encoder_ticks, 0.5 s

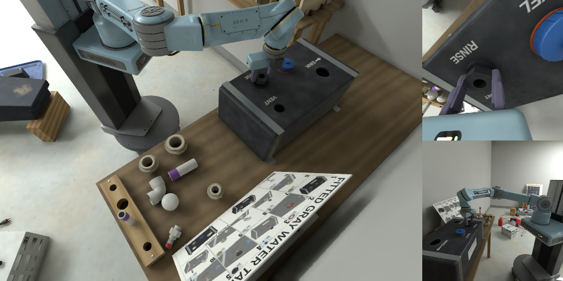R joints 37 81 88 73 136 -110 -57, 688 -47 196, -1 1 -100, 79 61 0, 43. Torso joints 526. Camera 732 -649 729, -20 47 -86, 93 37 -1
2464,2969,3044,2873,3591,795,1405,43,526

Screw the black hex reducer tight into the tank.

2462,2885,2904,2847,3654,921,1938,38,525
